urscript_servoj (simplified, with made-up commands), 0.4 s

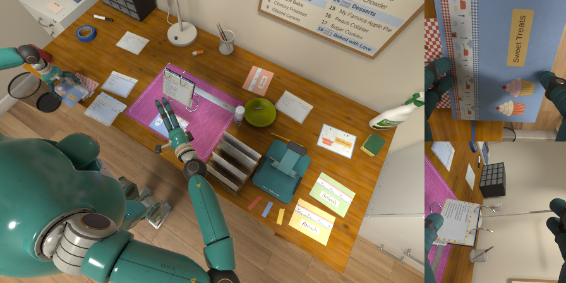R joints 26 83 -34 131 -19 10 99, 401 -129 302, 45 88 -15, 17 8 98, 119, tips 0 -69 146, 12 68 147, -12 68 147. L joints 7 88 -20 105 82 -70 19, 319 499 67, 0 -1 -100, -100 -1 0, 99, tips 0 59 146, 12 -56 147, -12 -56 147. Torso joints 484. Base. Camera 218 -458 948, 28 20 -94, 55 -83 -1
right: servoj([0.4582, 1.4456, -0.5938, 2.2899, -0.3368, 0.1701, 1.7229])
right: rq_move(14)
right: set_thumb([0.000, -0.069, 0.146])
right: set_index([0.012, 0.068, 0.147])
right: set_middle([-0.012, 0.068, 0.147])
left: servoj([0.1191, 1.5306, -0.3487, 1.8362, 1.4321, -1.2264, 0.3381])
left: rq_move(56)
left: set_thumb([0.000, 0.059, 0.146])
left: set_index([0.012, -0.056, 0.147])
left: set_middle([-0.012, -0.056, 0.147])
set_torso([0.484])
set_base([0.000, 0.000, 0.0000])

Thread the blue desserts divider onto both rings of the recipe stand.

right: servoj([0.4571, 1.4456, -0.5928, 2.2905, -0.3367, 0.1700, 1.7226])
right: rq_move(13)
right: set_index([0.012, 0.068, 0.146])
right: set_middle([-0.012, 0.068, 0.146])
left: servoj([0.1637, 1.4273, -0.4162, 1.7624, 1.3462, -1.2179, 0.3186])
left: rq_move(85)
left: set_thumb([0.000, 0.052, 0.147])
left: set_index([0.012, -0.050, 0.147])
left: set_middle([-0.012, -0.050, 0.147])
